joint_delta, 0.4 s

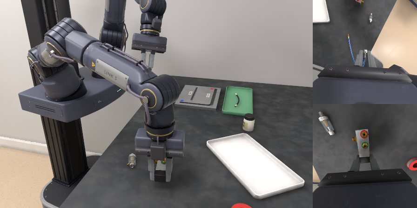R joints 21 60 11 40 -30 76 61, 635 -411 47, 0 0 -100, 94 34 0, 28. L joints -57 41 -27 86 23 52 148, 442 -138 204, 8 -40 -91, -82 -55 17, 12. Torso joints 476. Camera 892 -901 504, -43 80 -43, 88 47 -2

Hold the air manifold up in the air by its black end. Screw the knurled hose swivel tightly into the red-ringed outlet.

R504480492536507484671472 L614403520554572589435488 T499
